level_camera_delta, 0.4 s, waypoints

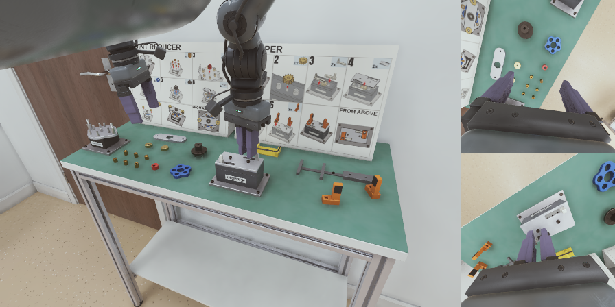R 25 314 526, 0 100 1, -76 0 66, 14. L -241 246 640, 13 99 -1, -16 1 -99, 94. Base. Camera 415, -3 52 85, 100 5 0

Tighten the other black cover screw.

R462500517500481500500 B500500500
